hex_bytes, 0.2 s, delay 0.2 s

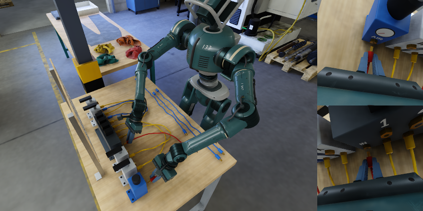R -182 827 572, -31 85 -43, -54 21 81, 14. L -42 829 359, -51 85 -13, -54 -20 82, 14. Base. Camera 870, -2 70 71, 100 2 0

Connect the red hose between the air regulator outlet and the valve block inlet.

8887F8854800800800FFF8747F5847800800800FFF800800800
